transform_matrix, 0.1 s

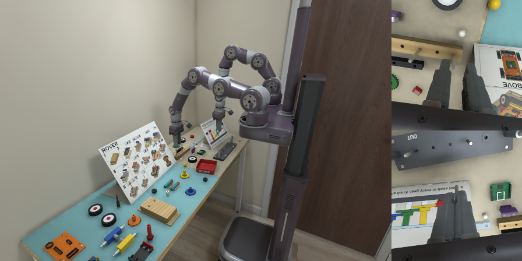R 366 -139 169, 1 0 -100, -1 100 0, 5. L 544 113 121, -1 0 -100, 1 100 0, 20. Base. Camera -136 1054 684, 46 -80 -38, -87 -49 -1
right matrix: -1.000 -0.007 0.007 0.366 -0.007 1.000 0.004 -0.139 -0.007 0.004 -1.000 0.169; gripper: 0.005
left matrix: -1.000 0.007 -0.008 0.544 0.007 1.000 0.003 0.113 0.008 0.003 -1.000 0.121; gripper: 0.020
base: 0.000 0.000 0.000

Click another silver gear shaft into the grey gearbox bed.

right matrix: -1.000 -0.007 0.001 0.328 -0.007 1.000 -0.001 -0.168 0.000 -0.001 -1.000 0.161; gripper: 0.000
left matrix: -1.000 0.006 0.001 0.550 0.006 1.000 0.000 0.108 -0.001 0.000 -1.000 0.121
